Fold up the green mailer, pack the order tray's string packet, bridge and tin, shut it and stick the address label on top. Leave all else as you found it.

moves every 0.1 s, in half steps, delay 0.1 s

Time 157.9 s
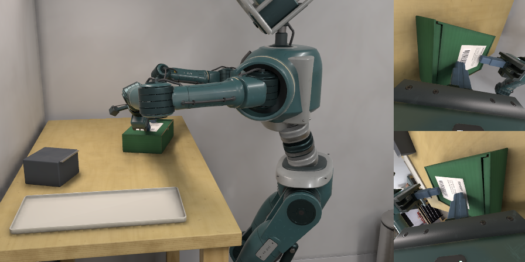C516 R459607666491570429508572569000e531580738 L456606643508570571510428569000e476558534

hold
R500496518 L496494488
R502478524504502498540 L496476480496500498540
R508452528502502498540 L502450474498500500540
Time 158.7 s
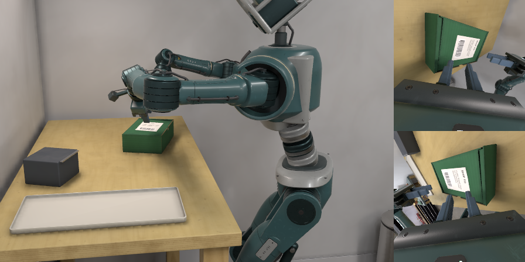C516 R464592675491573432510569572033e535574742 L459592634508573568509432572033e480552527

R548456524530500496540 L540454464470500504540e510450498
R552456524532500496540 L544456464468500504540
R556456526534500494540 L548456462466500504540
R556454524534500494540 L548456462466500504540
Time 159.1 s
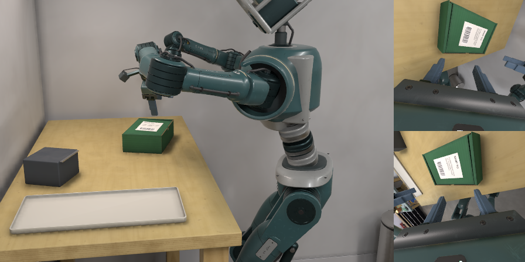C516 R475582680493586450511551585069e537564746 L468581626506586550511449585069e483542526

R552458522530500496537 L544458466468500504537
R532476514518498496500 L526474480480500502500
R512492504506498498500 L510492494
hold
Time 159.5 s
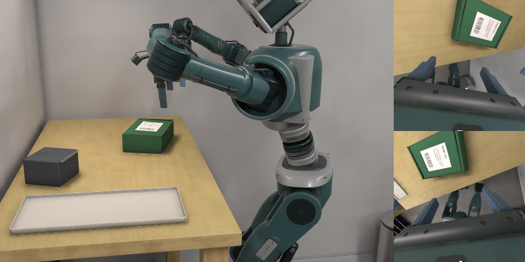C516 R484575684496594466512534593105e539556746 L476574620504594533511466593105e484533528

L498502500
hold
hold
hold
L500502502
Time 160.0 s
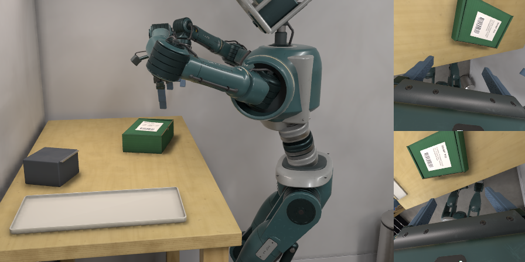C516 R484575684496594466512534593110e539555746 L476574620504594534511466593110e484533528

hold
hold
hold
hold
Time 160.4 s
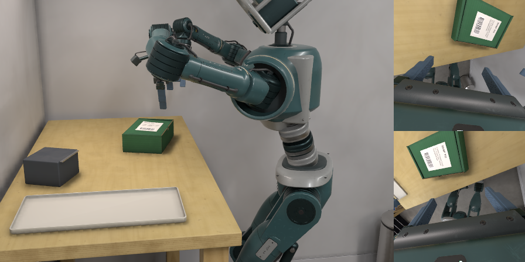C516 R484575684496594466512534593110e539555746 L476575620504594534511466593110e483533528

hold
hold
hold
hold
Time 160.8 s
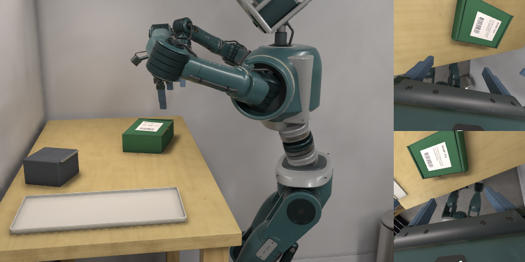C516 R484575684496594466512534593110e539555746 L476575620504594534511466593110e483533528

hold
hold
hold
hold
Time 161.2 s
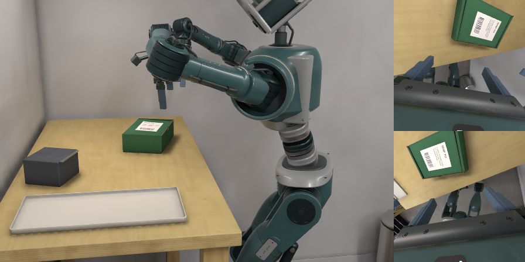C516 R484575684496594466512534593110e539555746 L476575620504594534511466593110e483533528

done
